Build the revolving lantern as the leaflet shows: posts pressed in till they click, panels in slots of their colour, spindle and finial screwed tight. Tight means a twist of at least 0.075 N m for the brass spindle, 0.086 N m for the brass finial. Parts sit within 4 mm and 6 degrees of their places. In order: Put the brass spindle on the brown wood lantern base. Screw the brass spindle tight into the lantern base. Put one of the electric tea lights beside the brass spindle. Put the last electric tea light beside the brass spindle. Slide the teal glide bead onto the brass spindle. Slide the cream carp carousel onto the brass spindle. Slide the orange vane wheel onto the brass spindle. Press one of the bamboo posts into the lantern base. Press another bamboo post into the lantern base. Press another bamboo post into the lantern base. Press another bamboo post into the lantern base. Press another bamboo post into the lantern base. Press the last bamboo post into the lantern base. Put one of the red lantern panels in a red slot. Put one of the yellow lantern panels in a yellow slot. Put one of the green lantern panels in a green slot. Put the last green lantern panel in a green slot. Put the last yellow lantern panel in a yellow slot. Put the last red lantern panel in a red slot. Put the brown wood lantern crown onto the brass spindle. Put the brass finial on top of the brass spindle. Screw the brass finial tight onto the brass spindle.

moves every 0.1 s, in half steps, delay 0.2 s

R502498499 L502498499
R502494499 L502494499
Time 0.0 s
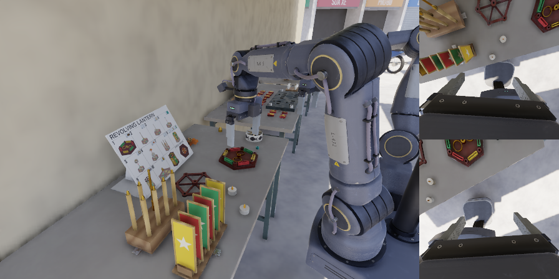C525 R599581489500600500574500567111e668513453 L524581423500600500574500568110e553512351

R502480499e500482500 L502480499e500482500
R501462497e500464500 L501462497e500464500
R501452497e500456500 L501452497e500456500
R502452499e500458500 L502452499e500458500
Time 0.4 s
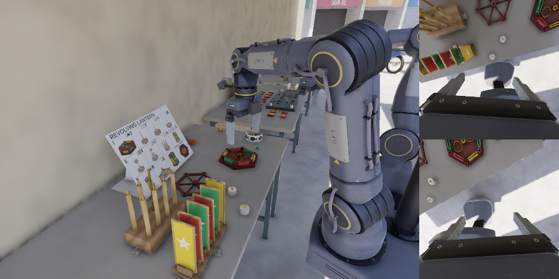C525 R599576489500600500574500567111e668509452 L524576423500600500574500568110e553508351

R502460499e500460500 L502460499e500460500
R502474499e498464501 L502474499e498464501
hold
hold
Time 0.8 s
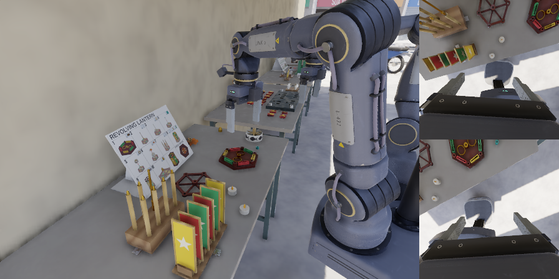C525 R599568489500600500574500567111e668500452 L524568423500600500574500568110e553500351

hold
hold
hold
B501499501
B506495504
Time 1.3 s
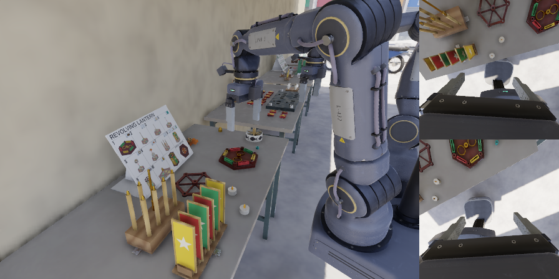C525 R599568489500600500574500567111e668500453 L524568423500600500574500568110e553499351

B513489510
R501500502 B522482516
B529476521
B536470526
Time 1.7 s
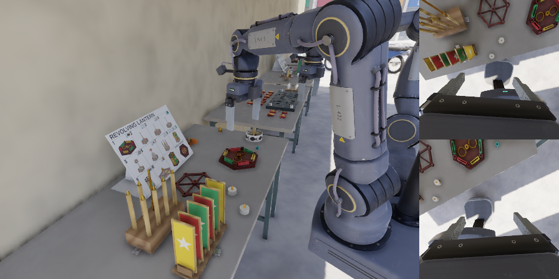C525 R597568493500600500572500569111e666500460 L523568425500600500572500569110e553499356

B541466531
B545463534
B551460537
B552459537
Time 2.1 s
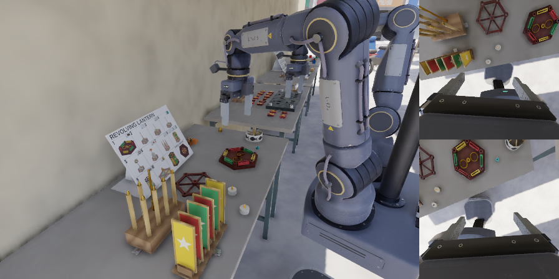C525 R586568511500600500566500575111e657500486 L518568437500600500566500575110e554499372

B552458538
B552458539
B550460537
L502498495 B548461535
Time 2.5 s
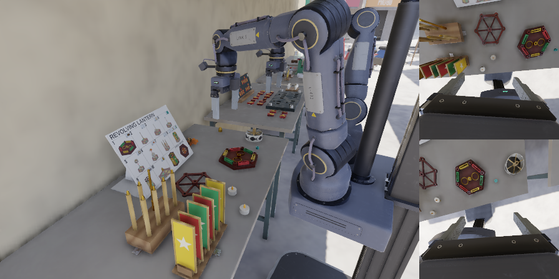C525 R569568535500600500557500582111e642500518 L510568454500600500557500582110e553499392

B543465532
B538469528
B533473524
B525479519
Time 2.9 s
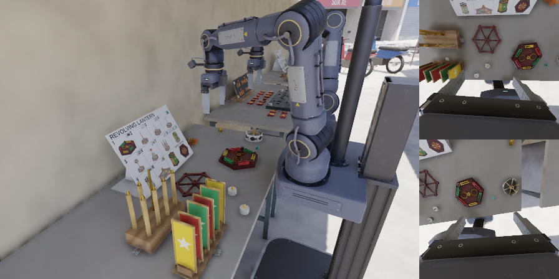C525 R553568552500600500550500587111e630500538 L502568466500600500549500587110e551499406

B517486513
B509493507
hold
hold
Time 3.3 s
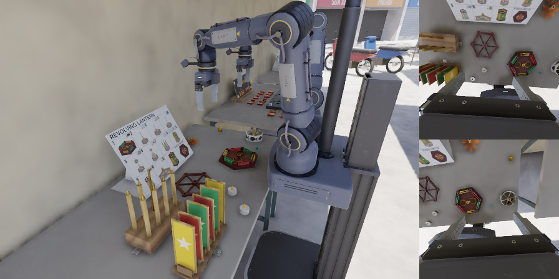C525 R542568563500600500544500590111e619500553 L496568473500600500544500590110e549499416

hold
hold
hold
hold
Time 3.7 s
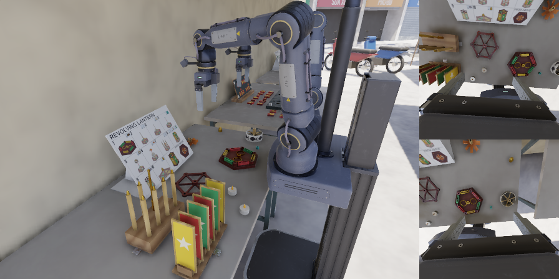C525 R542568562500600500544500590111e619500553 L496568473500600500544500590110e549499417

hold
R517504513 L488508482500498500460
R533512528 L471520463500496500460
R546518543 L457530446500494500460
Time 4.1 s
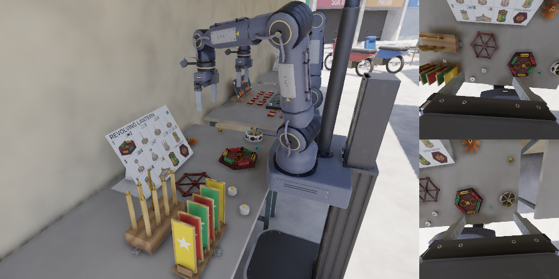C525 R542568562500600500544500590111e620500553 L495568473500600500544500590110e549499417

R559522555 L447536434500492500500
R567526561 L439540427500490502460
R569526563 L436544424500490502460
R564524560 L438544422500490500460
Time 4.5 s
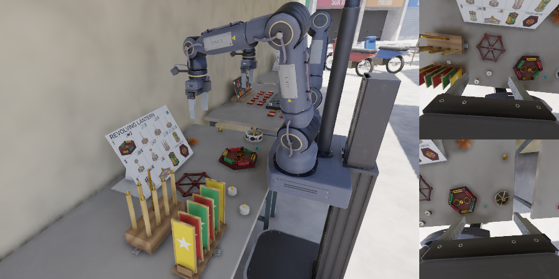C525 R553572573500600500544500590111e628500550 L485575461501600500539500592076e546500416

R557522555 L436544422498490500470
R546518543 L436542424498490502500
R536512531 L436544422500490502500
R519504512 L438542423500490502500
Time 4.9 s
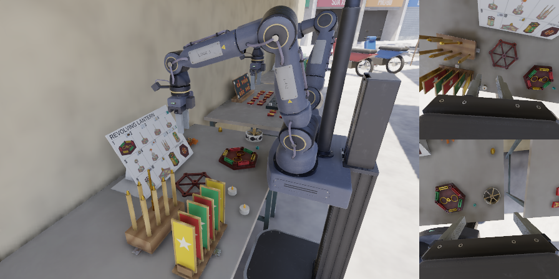C525 R564577584500600500544500590111e631499548 L472584446501600500533500594027e541502418

R507500503 L438542422500490502500
L439542425500490502500
L445538434498492502500
L457530446498494500500
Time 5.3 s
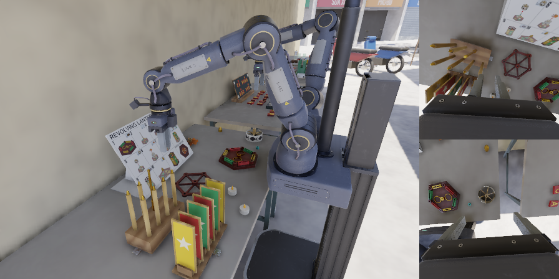C525 R569579588500600500544500590111e632499547 L456594428500600501525499597026e527508418

L472518465500496500500
L487508480
hold
hold
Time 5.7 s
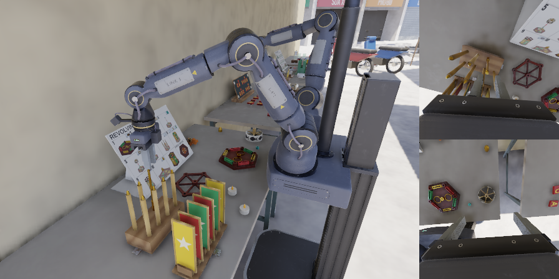C525 R569579588500600500544500590111e632499547 L447601418501600500521500598026e520513418

hold
hold
hold
hold
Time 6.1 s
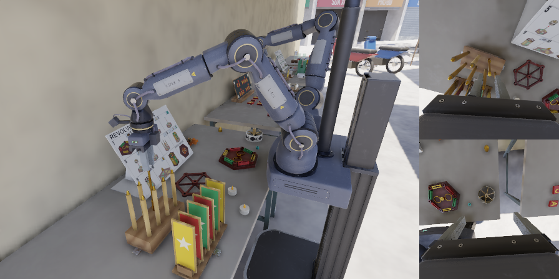C525 R569579588500600500544500590111e632499547 L447601417500600500521500598026e520513418

R504498501 L502496502
hold
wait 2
L500516500
L498536500500498502500
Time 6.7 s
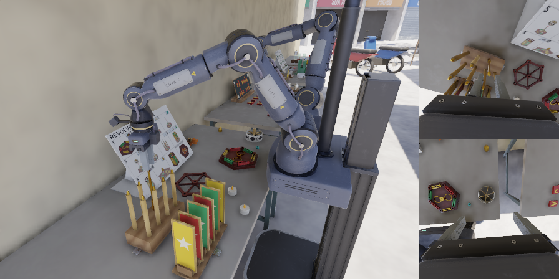C525 R569579588500600500544500590111e632499547 L447600418500600500521500598026e520513418

L498552500
L502558500
L502550500
L504538499
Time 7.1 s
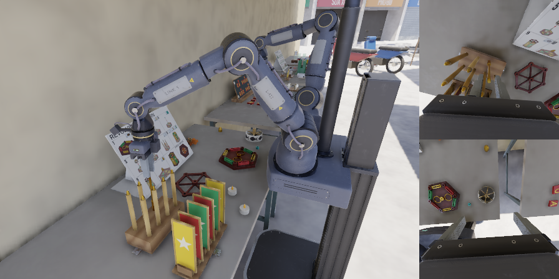C525 R569579588500600500544500590111e632499547 L447609418500600500520500598026e518515418

L502518500
hold
hold
L502498500500500500474
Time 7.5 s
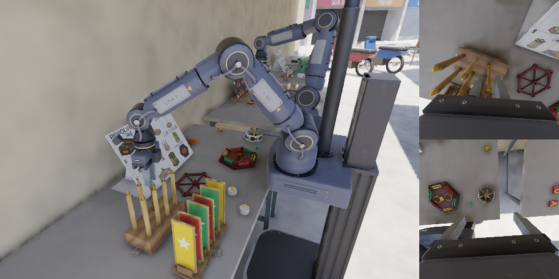C525 R569579588500600500544500590111e632499547 L447616418500600500520500598026e515518418

hold
hold
hold
hold
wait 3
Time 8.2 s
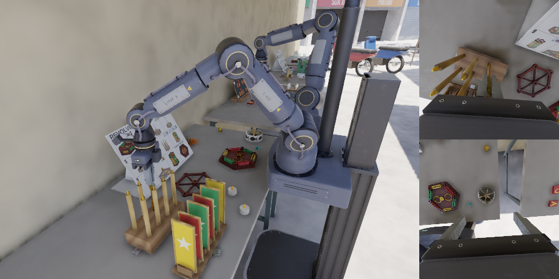C525 R569579588500600500544500590111e632499547 L447616418500600500520500598008e515518418

L502480500
L502462500
L502446500
L502444502
L502450502
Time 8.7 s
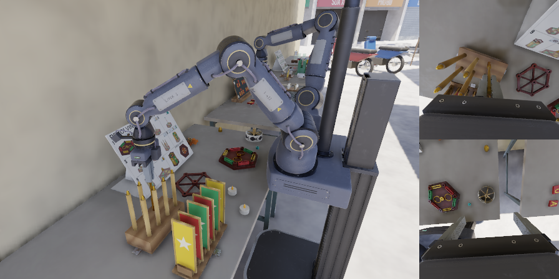C525 R569579588500600500544500590111e632499547 L447611418500600500520500598008e517516418

R502500500 L502460500
L502478500
L502492500
hold
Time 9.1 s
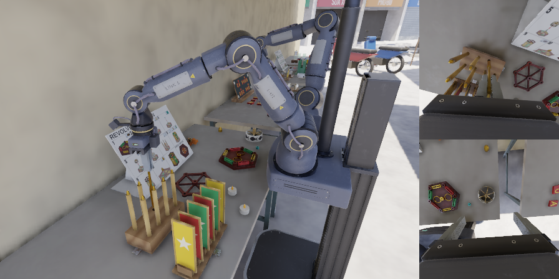C525 R569579588500600500544500590111e632499547 L447601418500600500520500598008e520514418

hold
L516496519500496500500
L533496540500490500500
L550494559498484500500
L561494573500480500500
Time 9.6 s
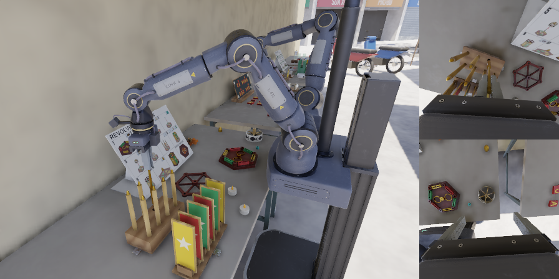C525 R569579588500600500544500590111e632499547 L449601421500600500518500598008e522512419

L567494580500478500500
L569494583500478500500
L569494583502478500500
L572494586502478500500
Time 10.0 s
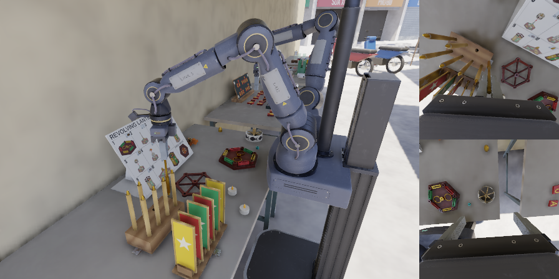C525 R569579588500600500544500590111e632499547 L462600436499600499502501600008e531505422

L570494585502478498500
L570494585500478498500
L570496585500480500500
L567496583502480500500
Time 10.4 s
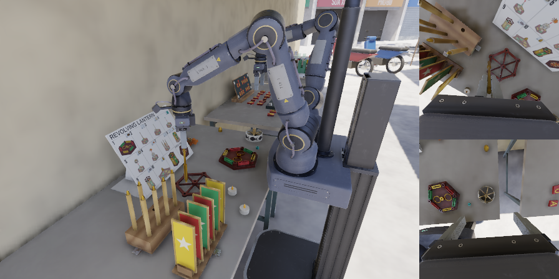C525 R569579588500600500544500590111e632499547 L475600453499600500488500599008e537502423

L569494583502480500500
L569496583500480500500
L569498581500480500500
L569500583500478500500
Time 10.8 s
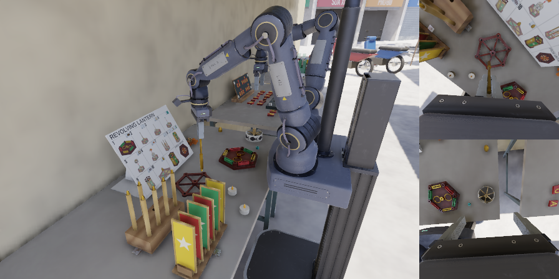C525 R569579588500600500544500590111e632499547 L492599474499600500471500596008e541500429

L572504585502476500500
L573506582502476500500
L573510580502474500500
L573514580500474500500
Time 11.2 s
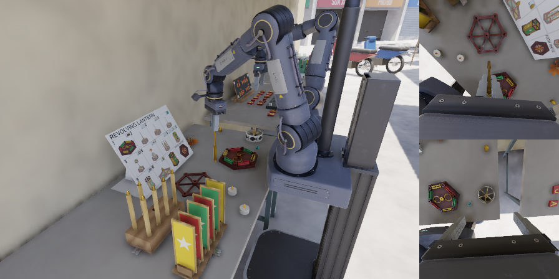C525 R569579588500600500544500590111e632499547 L507600492499600499455500589008e543499437

L572516578500472500500
L572518578500470500500
L567516573502472500500
L561516564502476500500
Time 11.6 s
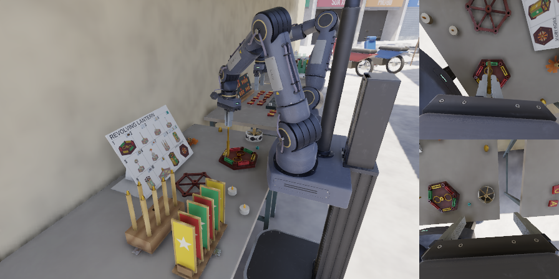C525 R569579588500600500544500590111e632499547 L521603507499600499440501580008e545500448

L545518545502482500500
L528520525500490500500
L512512510500496500500
hold
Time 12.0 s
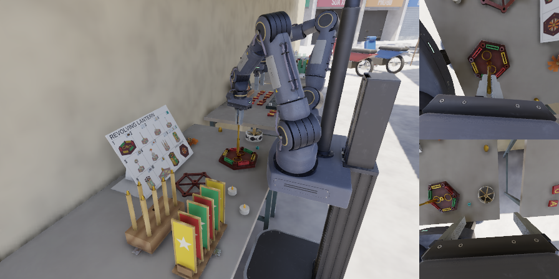C525 R569579589500600500544500590111e632499547 L535608522500600499426500567008e550502462

hold
hold
hold
hold
L499498494
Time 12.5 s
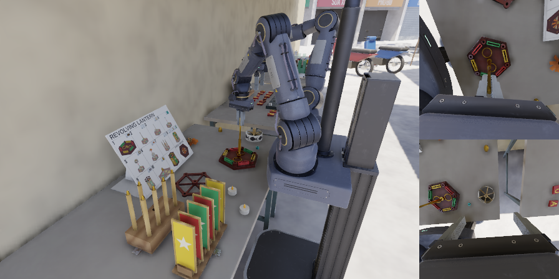C525 R569579588500600500544500590111e632499547 L535609523500600499425501567008e550503463

hold
hold
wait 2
L502502498
L500504500
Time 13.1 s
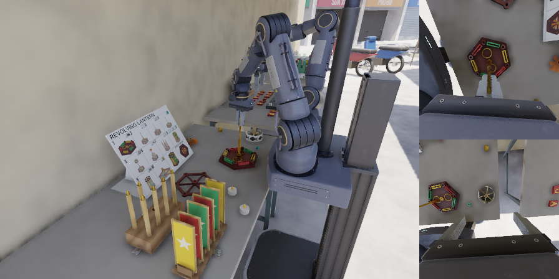C525 R569579588500600500544500590111e632499547 L535609523500600499426501567008e550503463

L500508500
L502508498
L501510496
L502510498
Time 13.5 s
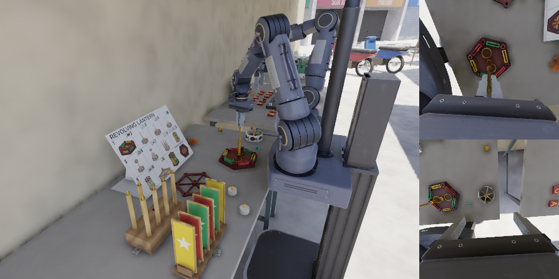C525 R569579588500600500544500590111e632499547 L535611523500600499426501567008e550503464

L502506498
L502502498
L502498500
hold
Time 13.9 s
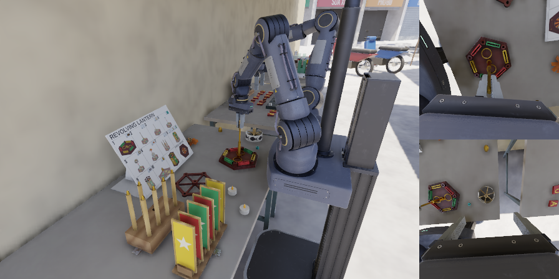C525 R569579588500600500544500590111e632499547 L535612523500600499426500567008e550503465

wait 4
L502498500500546500500
L502498500500592500500
L502498498500610500500
L502498500500612500500
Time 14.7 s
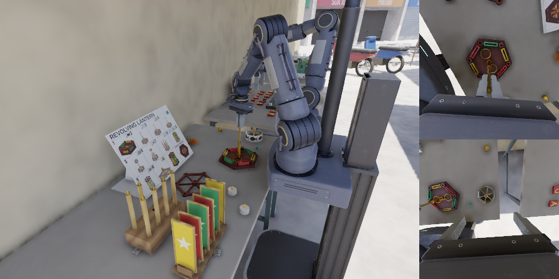C525 R569579588500600500544500590111e632499547 L535612523499600499451500587008e547504464

L502498500500612500500
L502498500500612500500
L502498500500612500500
L502498500500610500500
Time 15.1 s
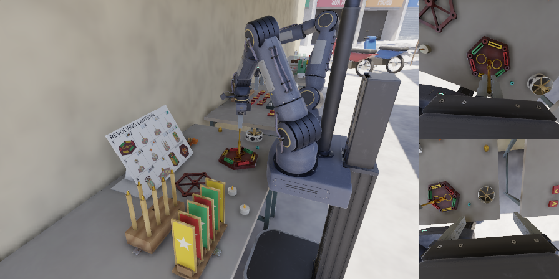C525 R569579588500600500544500590111e632499547 L535612523499600500532501595008e540506461

L502498500500614500500
L502500500500612500500
L502500500502612500500
L504500499502610500500e459522489
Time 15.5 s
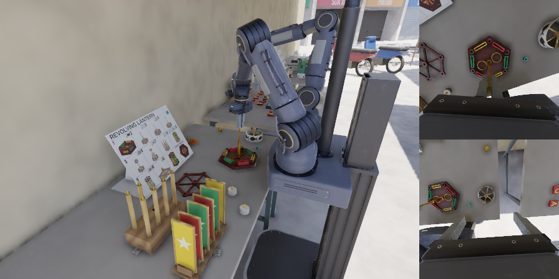C525 R569579588500600500544500590111e632499547 L535612523499600500592501540008e532508459

L504498501500612500500
L503498497500612500500
L503498497500610500500
L503500497500610500500
